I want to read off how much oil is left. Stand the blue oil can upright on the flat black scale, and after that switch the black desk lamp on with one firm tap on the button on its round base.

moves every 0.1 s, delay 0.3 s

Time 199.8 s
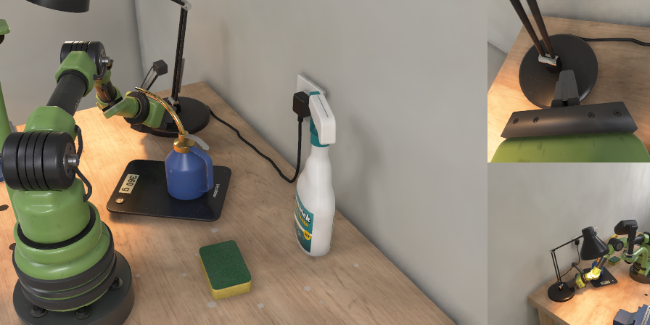C535 R459661525552553567579500439000

hold
hold
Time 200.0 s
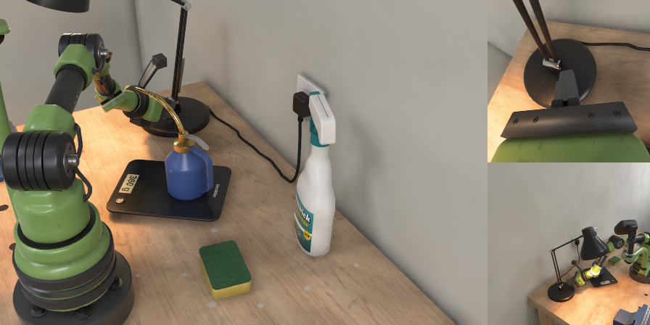C535 R459657525552553567579500439000

R497496497500501500531
R494492494499502500540
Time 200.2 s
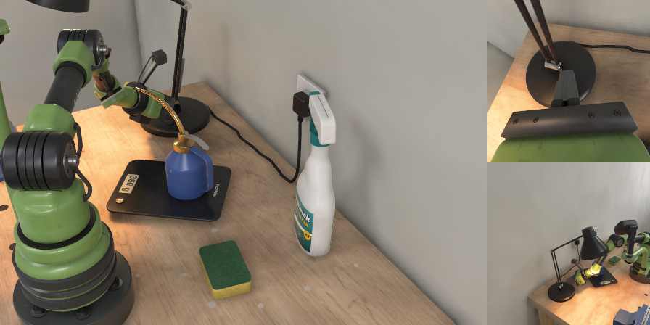C535 R459655525552553567579500439000

R489482495498502501540
R486473498498501501540
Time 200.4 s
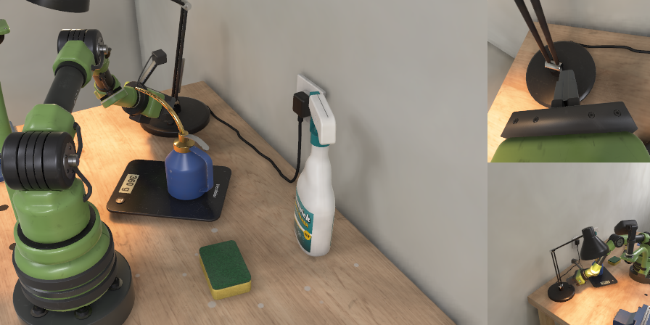C535 R459655525552553567579500439000

R484466503500500500540
R485464506501499500528
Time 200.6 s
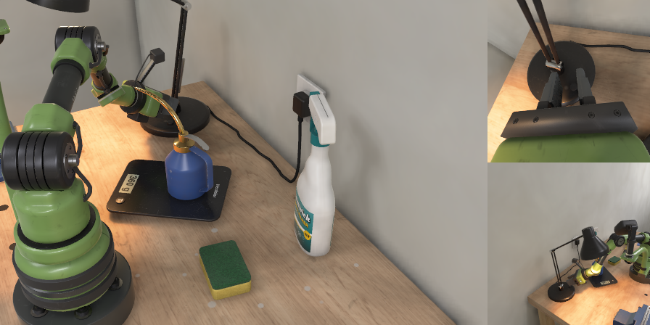C535 R458654524553553566579499438038

R487469507
R491476506502499500500
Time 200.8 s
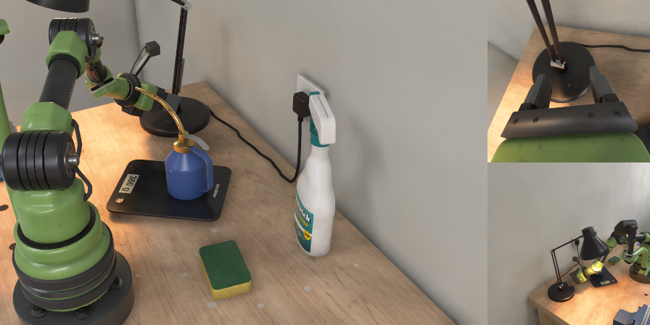C535 R455649524553555565578499438076

R495486504
hold
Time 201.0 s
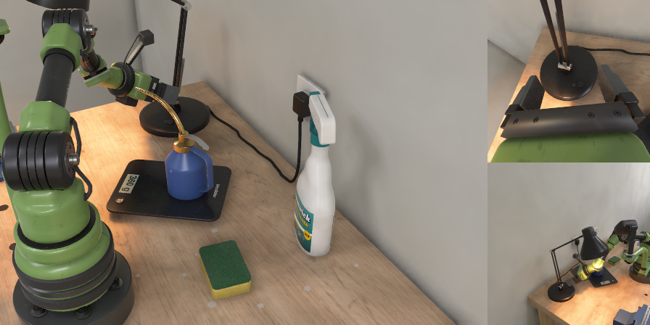C535 R453643525552554566579500438094

R499497501
hold
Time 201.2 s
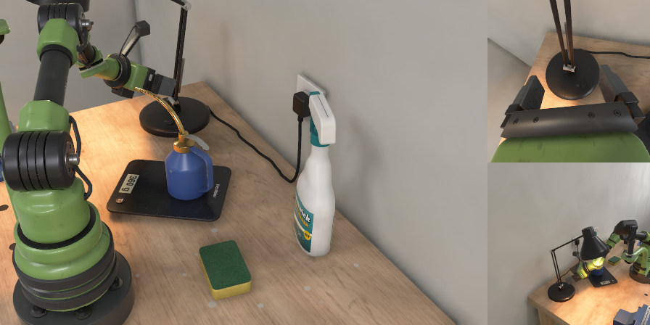C535 R451639526552554567579500438094

hold
hold
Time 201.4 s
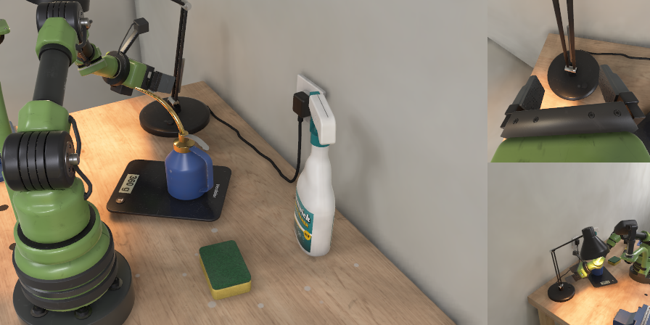C535 R451638526552553567579500439094

hold
hold
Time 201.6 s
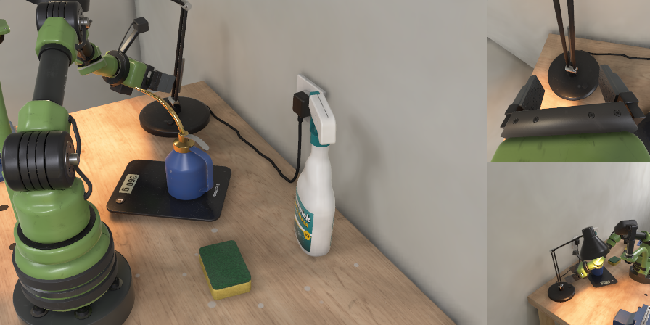C535 R451638526552553567579500439094

hold
hold
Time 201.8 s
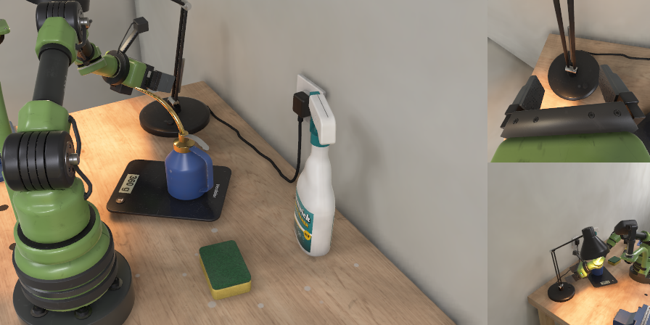C535 R451638526552553567579500439094

hold
hold
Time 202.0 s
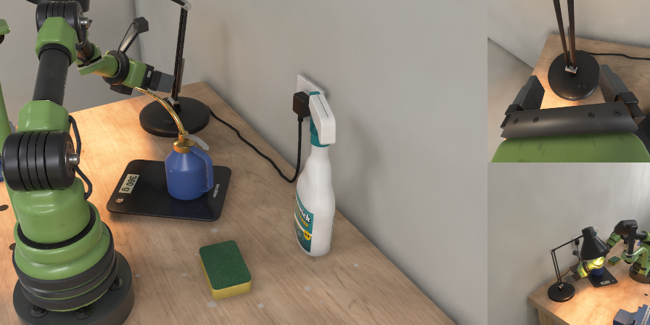C535 R451638526552553567579500439094

hold
hold
